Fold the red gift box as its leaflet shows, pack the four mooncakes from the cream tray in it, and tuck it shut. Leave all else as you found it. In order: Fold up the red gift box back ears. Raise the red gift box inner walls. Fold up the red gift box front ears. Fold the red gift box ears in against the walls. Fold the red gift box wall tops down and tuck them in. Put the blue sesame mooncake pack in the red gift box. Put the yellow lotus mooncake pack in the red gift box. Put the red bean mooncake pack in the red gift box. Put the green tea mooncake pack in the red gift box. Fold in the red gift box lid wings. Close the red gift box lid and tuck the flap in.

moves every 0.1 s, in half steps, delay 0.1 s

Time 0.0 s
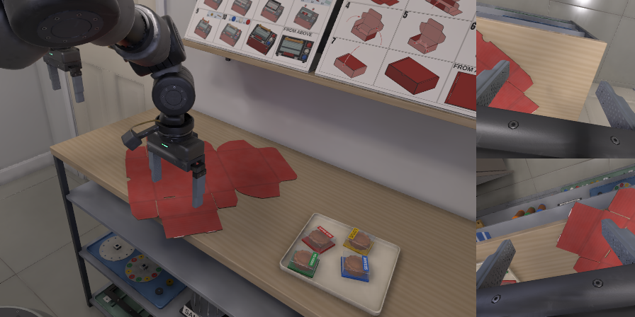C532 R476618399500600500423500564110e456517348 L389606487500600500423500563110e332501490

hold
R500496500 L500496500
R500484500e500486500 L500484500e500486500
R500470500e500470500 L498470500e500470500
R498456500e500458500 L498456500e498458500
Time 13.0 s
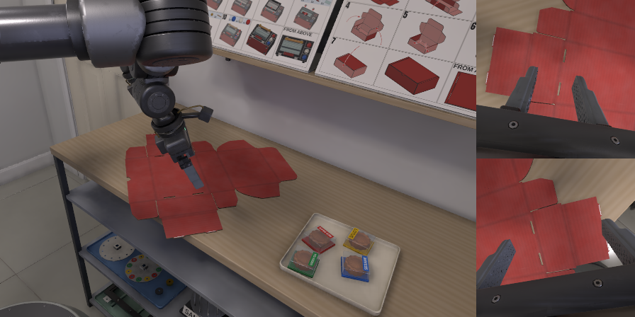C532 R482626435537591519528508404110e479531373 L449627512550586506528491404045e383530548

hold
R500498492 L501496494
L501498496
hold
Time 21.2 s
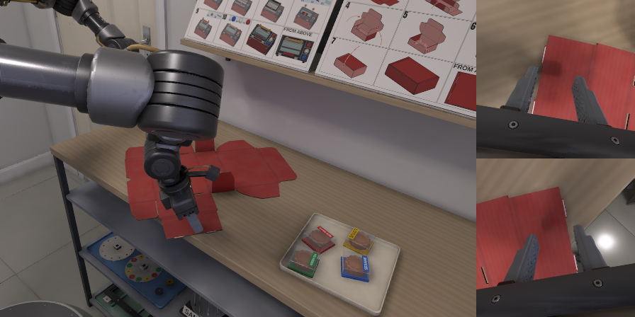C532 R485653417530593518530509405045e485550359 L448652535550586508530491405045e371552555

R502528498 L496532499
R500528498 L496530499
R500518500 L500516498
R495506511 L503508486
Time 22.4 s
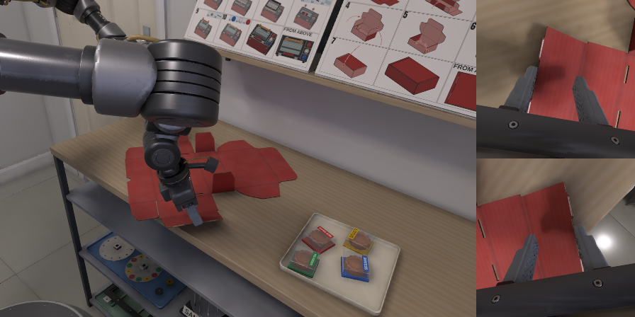C532 R484649421531594517530507405046e485548364 L449649531550586510531493405047e374551554

R490474533 L512474466
R499500504 L503502497
R512524468 L490526535
R512544456 L484544543
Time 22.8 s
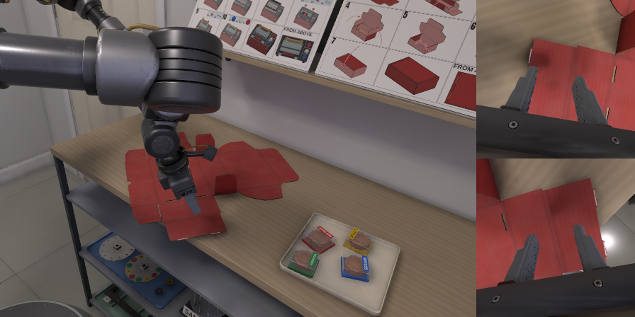C532 R483646424530594518530508405045e484545367 L450646529550586508530492405045e375548553

R511552461 L488552534
R507548477 L493548521
R504538491502500500500 L498536510
R498514508508500502500e499512487 L503514495493500496500
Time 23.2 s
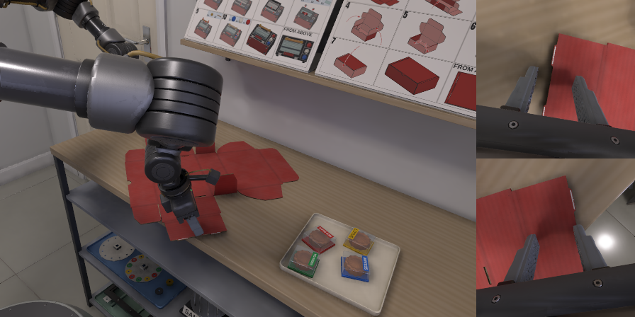C532 R485656417530593518530509405045e484552359 L448656535550586508530491405045e371554555

R492494519515500506500e501498480 L504496482485500494500
R492478519525500508500 L504476482475500492500
R497462512533500510500 L505460489467500490500
R498448510537500510500 L505448489464500488500
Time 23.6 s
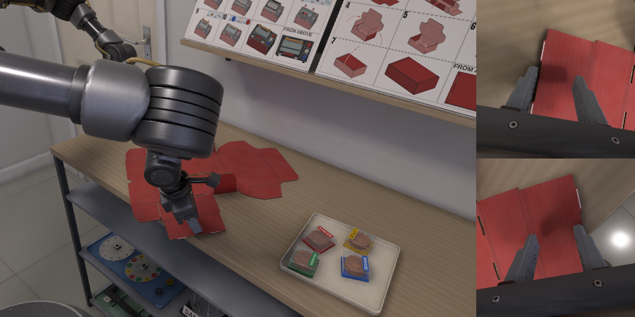C532 R484654420526592530529522407045e484553353 L448654532553584496529477407045e368556556

R494442515539498511500 L504442481464500488500e461482518
R492440527539498511500 L506442473463500490500e464488514
R490444535536500512500 L512444466465500490500e471496510
R485446546527500508500 L514448456473500492500e487494505
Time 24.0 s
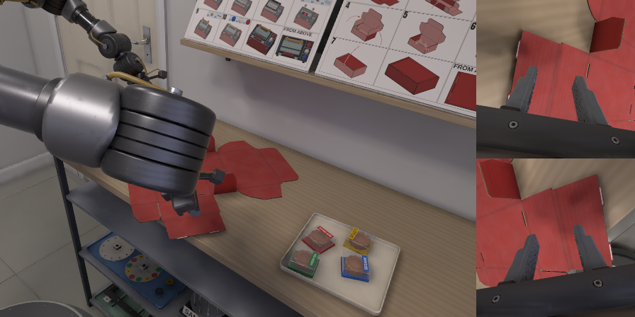C532 R483642424519582554527548417045e483552335 L450642528560576476527452416045e360553559

R481446555515500506500 L517446444485500494500e504484501
R481448563 L518448439
R481454563 L520454439
R478462567498500500500 L522464433502500500500
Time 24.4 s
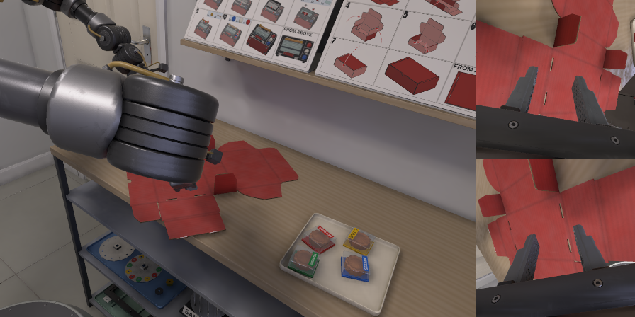C532 R479632436516577562525557422045e483550337 L453631516563571469525443422045e359550560

R475470572493500496500e512468599 L523472427506502501500
R476482577489500495500e509466615 L524484423511502505500
R476494579486500497500e501472621 L524494423513500505500
R479504575488500497500e491484613 L523504425512500503500
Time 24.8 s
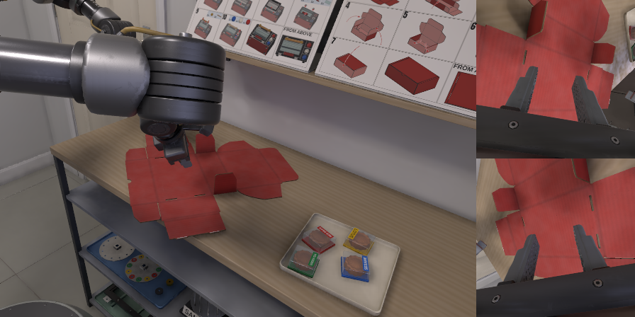C532 R474626452518580557526552419045e485544356 L458626501561574472525448418045e369547556

R484510554491500496500e489492586 L517510444510500502500
R499498496491500496500 L498498500509500504500
R519486437490500498500 L480484561509500504500
R529486402486500497500 L468486595514500503500e447466533
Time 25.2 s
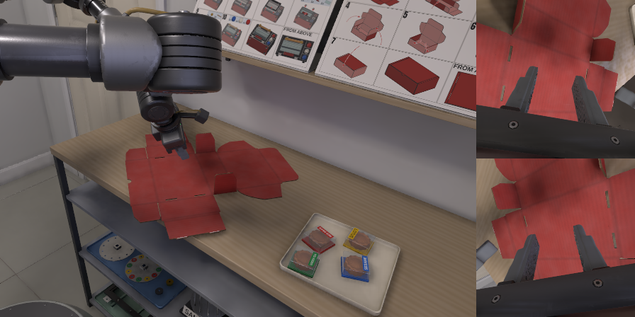C532 R472627457520584551527545415045e484541373 L460627495559577478527455415045e380546551

R530500398483500494500 L467500601518500504500
R532524398479500493500e503488449 L468522602521500507500
R528538396475500492500e503494462 L464536603522500509500
R493520406479500493500e500488473 L442522575518500510500
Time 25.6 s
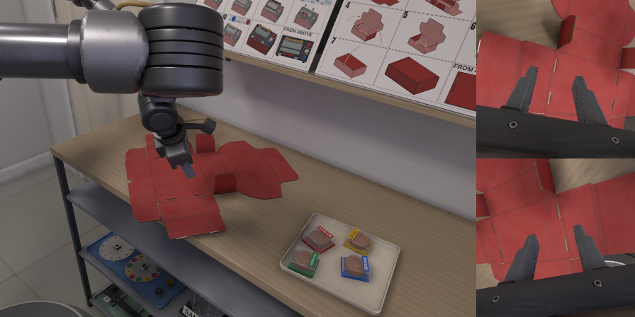C532 R479629435524589540529533410045e485536359 L453628517556582488528468410045e370541556

R452494421484500496500e499476494 L415496538512500511500
R416488446488500497500e498476536 L400490496509502512500
R396502470490500498500e494484591 L399504467509502512500
R399528493488500497500 L417530452509502514500
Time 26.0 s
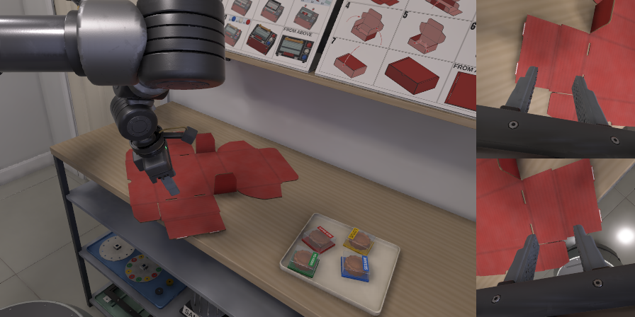C532 R468629420527592530529522407045e485533358 L435629522549587495529479407045e360538560

R416552509486500497500 L438554449507502516500
R445576524486500497500 L470578450507502516500
R474588533488500497500 L497590458507502514500e583546462
R490586533492500498500e481590539 L512584466508502512500e573554459
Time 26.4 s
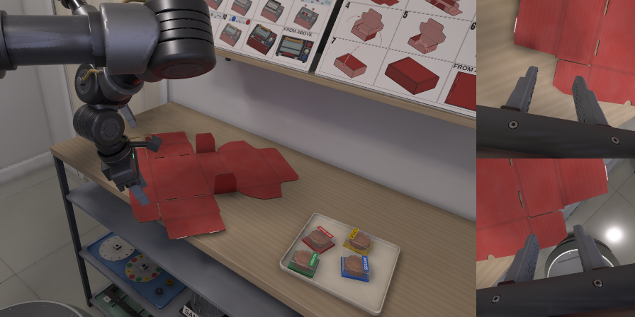C532 R453641423529593522530513405045e480538385 L425642512540592500530487406045e366542558

R499568524494500499500e487582513 L516564475506500508500e542560469
R499538512 L509536486503500505500e515544487
R499512506 L501512496e503516497
R498500502500500498500
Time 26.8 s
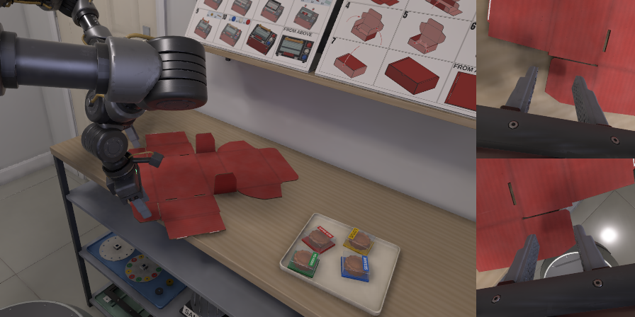C532 R453653427530594518530509405045e477553390 L428653508535594503530492405045e377553552

hold
hold
hold
hold
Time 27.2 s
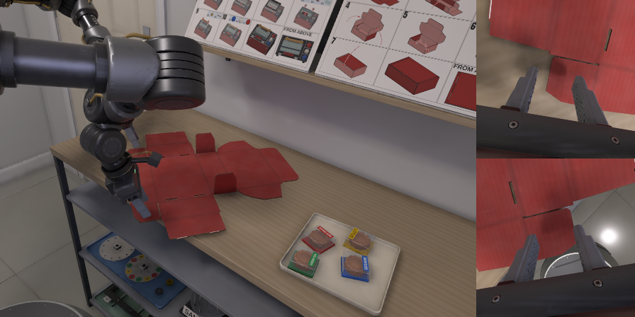C532 R452653427530593518530509405045e477554391 L427653508535594503530491405045e376553552

R526492483 L513494525501500496500
R556488464 L527488551502498492500
R579486450 L540486569505498489500
R590490449500498500500 L551490573505498487500
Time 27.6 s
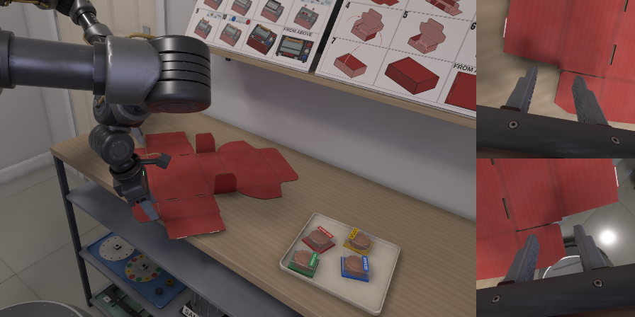C532 R460651423531593518530509405045e480552383 L431652515538592504531491405045e374552554

R597500461 L560500571505498487500e481502510
R598510475500498500500 L562510568504498484500e496506501
R587516487 L557514554503498486500e505514495
R571516496 L546514539504498491500
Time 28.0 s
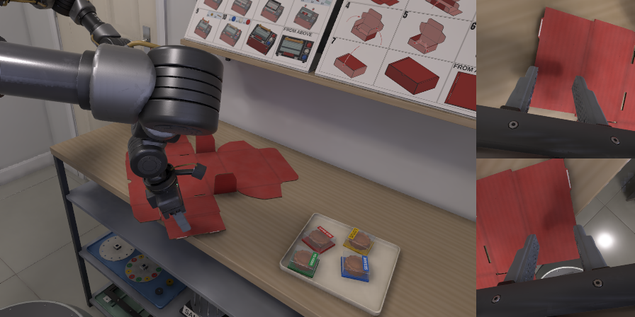C532 R480652416530594519531509405045e485549361 L443652529547588507531491405045e370552556

R539510499 L527508518
R513502499 L509502504
hold
hold
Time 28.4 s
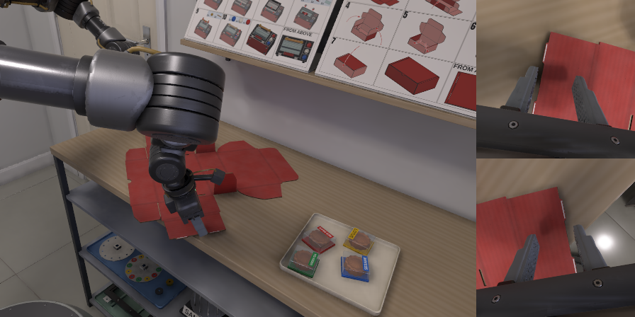C532 R487654415530594519531509405045e485550356 L448654533550586509531492405045e371555554

R500500500
hold
L498500500
hold
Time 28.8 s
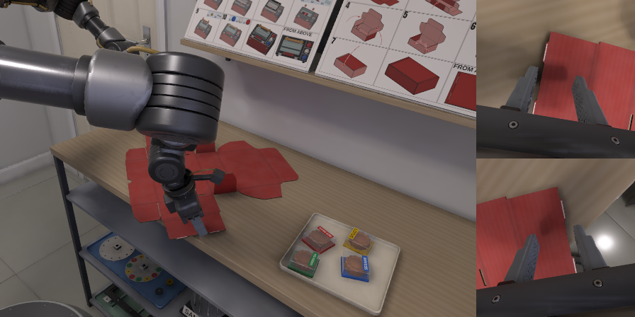C532 R487654415530594519531509405045e485550356 L448654533550586509531492405045e371555554

L498500502
hold
hold
hold
R498510500 L500510498
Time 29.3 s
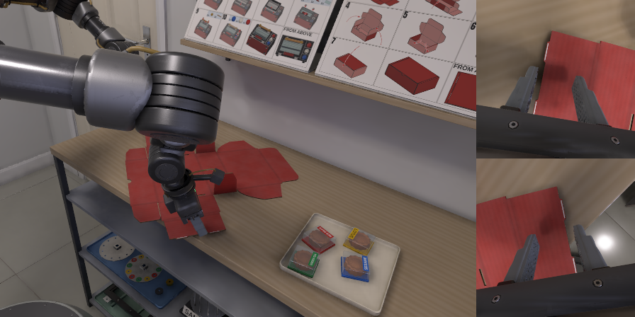C532 R487654415530594519531509405045e485550356 L448654533550586509531492405045e371555555

R498520500 L498520498
R500520500 L498520500
R500514502 L502512500
R498506508502500500500e497518493 L504506493498500500500
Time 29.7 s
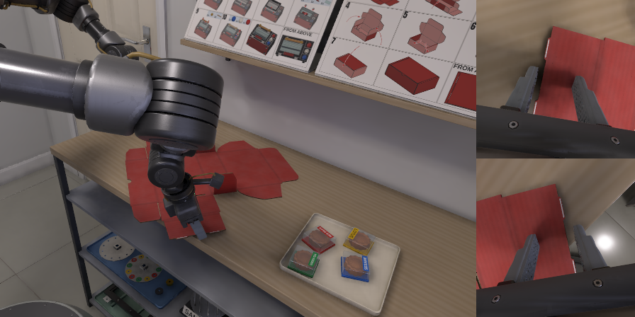C532 R487657415530594519531509405045e485552357 L448657533550586509531492405045e371557554

R495500513504500501500e497516493 L504502484494500499500
R495498513506500501500e499512487 L504500481493500496500
R497494512510500502500e498506481 L506496485491500496500
R498482508515500506500 L505484489485500494500
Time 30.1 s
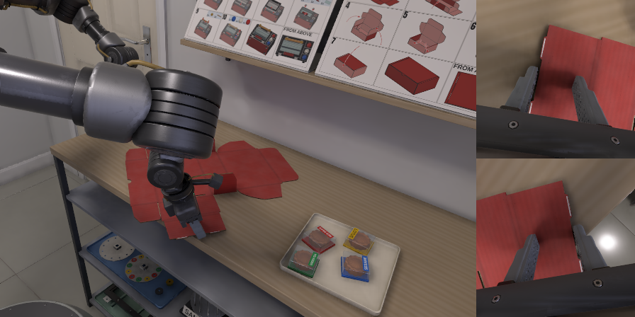C532 R486657418529593521531511406045e484555355 L448657531551586507532489406045e371558554

R498470508521500507500 L505472489477502493500
R495464511527498508500 L503464486473502492500
R494462515529498509500 L506460485471502491500
R494462517530500511500 L506460483472502489500
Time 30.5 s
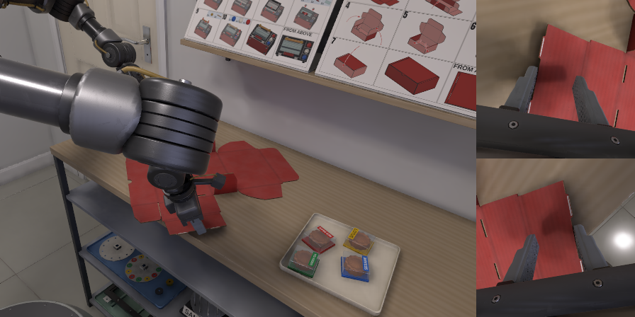C532 R486653418526591532530524408046e484554345 L449653531554584496531476408046e366556556

R494460519530500511500 L506460481470500489500
R492454525533500510500 L508456475465500490500
R488448534535500510500 L512448466466500488500
R483444545527500508500e497492485 L515444454476500490500
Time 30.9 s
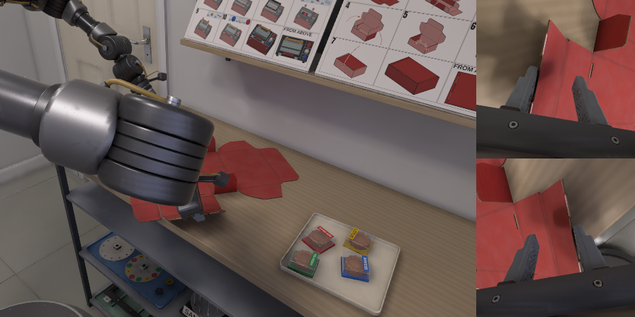C532 R485644422519584551528545415045e481554332 L450644527560577478528454416045e359555559

R481444555515498506500 L517444444485500494500
R479448563508498502500 L522448439e526478496
R481456563502500500500 L521458437
R478462569498500500500 L524462432502502500500
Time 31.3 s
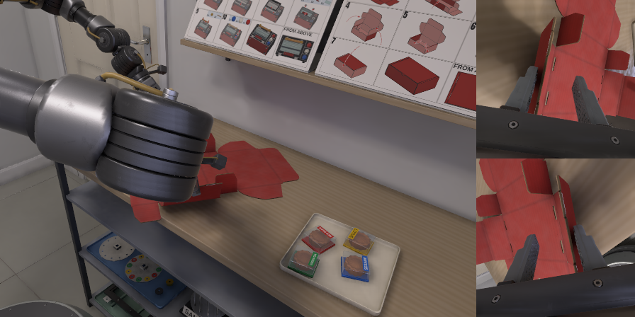C532 R481633433516577562526557422045e482551333 L453633516563571469526443422045e359553560

R477470573494500499500 L525470428506502501500
R474482578488500497500 L526482422509500504500
R474494578487500495500e505470622 L526496422513500505500
R477506575489500495500 L525506428512500503500
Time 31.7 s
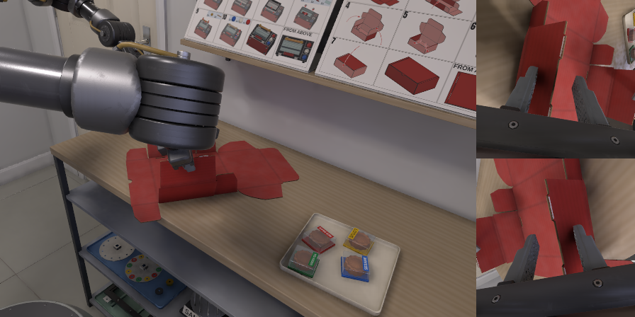C532 R476626447516579559527553420045e485546352 L458627501562573472527447420045e370550556

R483510558491500496500 L517510442510500502500
R498500498490500498500 L498498500509500504500e519484490
R519484437490500498500 L480484561509500504500
R531486402489502495500 L468486593514500503500
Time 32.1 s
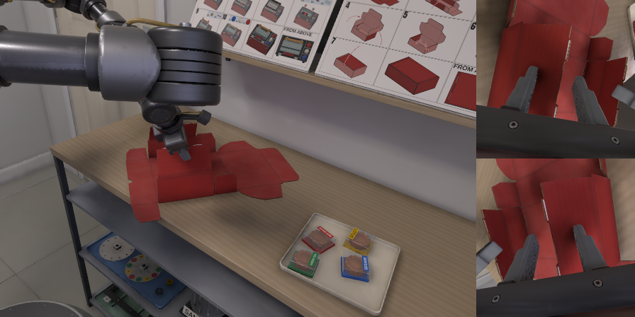C532 R473627457519583552529546416045e484543369 L462627492560577478528454416045e381548550

R532500398483500494500e506474438 L463500598517500506500e451478526
R534524397477500493500e501482449 L466522603521500507500e460484524
R530538398475500492500e499492459 L464538603522500509500e467490517
R493522406481500494500e499488467 L440522572518500510500
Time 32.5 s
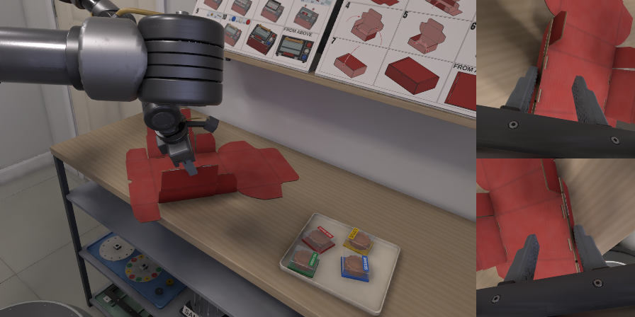C532 R480627436523588542530535411045e485538355 L454627512557581487529466411045e371543556

R453494417487500495500 L415496540514500511500
R416488444488500497500 L400490496509502512500
R400502471488500497500 L401502465508502512500
R401528494488500497500 L415530450507502514500
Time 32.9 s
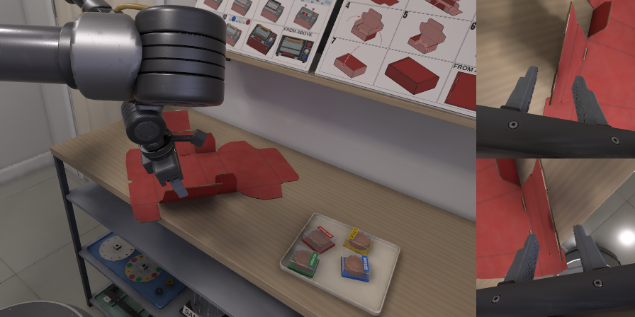C532 R472629419526591532531523408045e485535352 L439629521550586496531478408045e361540560

R416550509486500497500 L436554446507502516500
R443576524486500497500e475550638 L470578450507502516500e570534471
R472590533488500497500e474566597 L500588457507502514500
R491584531490500498500e479568557 L514582466508502512500
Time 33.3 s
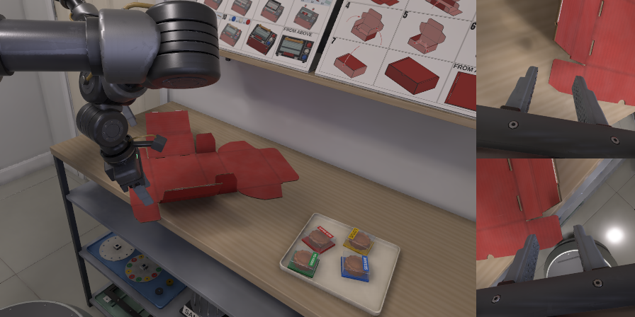C532 R455639420528593524531514406045e482541379 L425639511541591500532486406045e368544557

R499566524495500497500 L516566475506502510500
R499538514 L509538488
R499512506
R498500502500500500500
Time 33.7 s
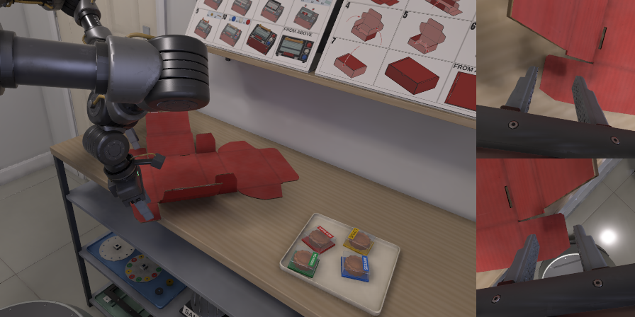C532 R454653425530593519531509406045e478553388 L428654505535594503531492405045e380552550

hold
hold
hold
hold
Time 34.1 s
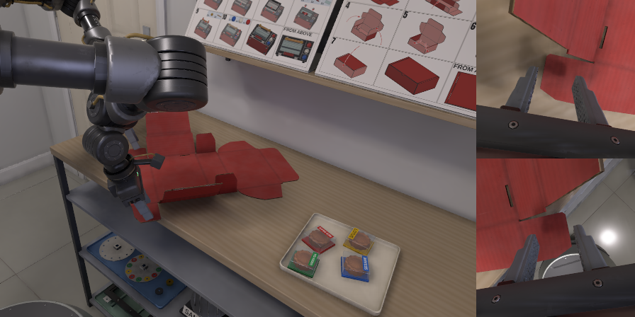C532 R454653426530593519531509406045e478553388 L428653505535594503531491405045e379552550

R500498500 L502498500
hold
hold
hold
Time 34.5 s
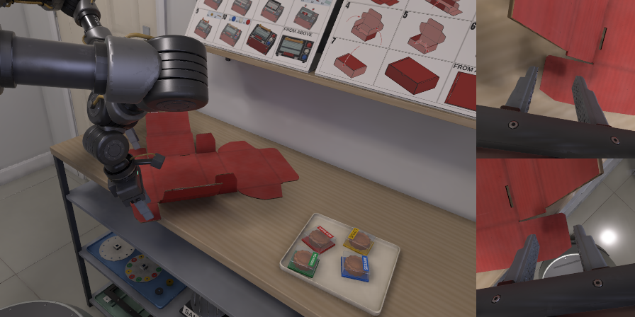C532 R454653426530593519531509406045e479553387 L428653506535594503531491405045e380552550

R500516498 L500514500
R500530500 L500528500
R500528500 L500528500
R502516502 L503516497
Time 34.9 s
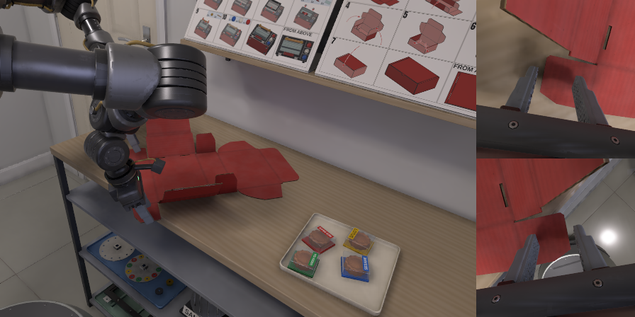C532 R454657426530593519531509406045e478556387 L428657506535594503531491405045e380555550

R497506514 L505508487
R493500523 L506502475
R494492519 L505496477
R498486510 L503488486
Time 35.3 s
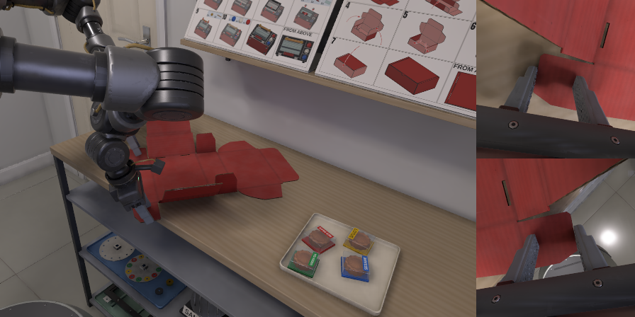C532 R454658428530593518532508405047e477558388 L429658504535594504532493405047e382556548

R495474511 L506476485
R493464515 L506466483
R491456522 L508456475
R490460524505500503500 L509460471494500499500
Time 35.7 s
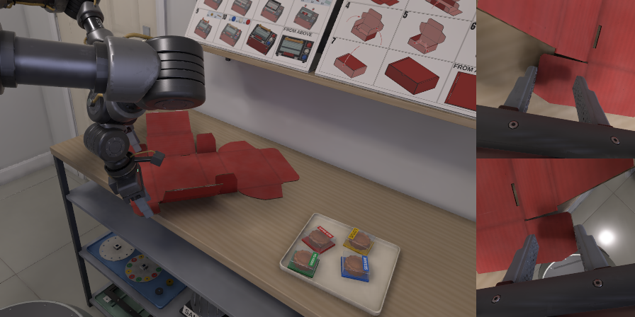C532 R453652429531594517531507405047e477554391 L429653503535594505532493405047e383554548

R497492503515500506500e515500460 L502492492484500496500
R508530475522500509500e533540391 L493530521475500492500
R512540464527500508500e534558354 L488540536473500492500
R508532475527500508500 L491530522474502490500
